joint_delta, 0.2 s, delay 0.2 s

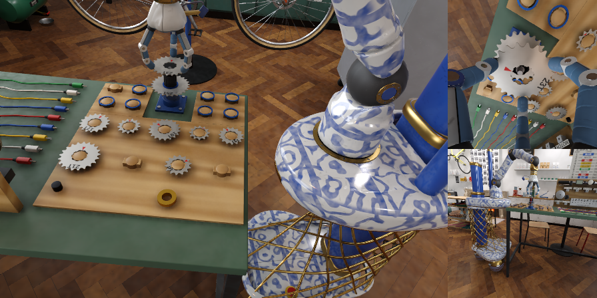R joints 0 30 -39 94 21 64 -122, 476 -228 1002, 0 1 -100, 23 97 1, 77, tips 0 -45 146, 41 24 147, -40 24 147. Torso joints 531. Base. Camera 460 484 1401, -15 -69 -71, -99 13 8

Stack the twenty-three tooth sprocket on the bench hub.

R504503501497502496498485t500511498i487492498m512493498
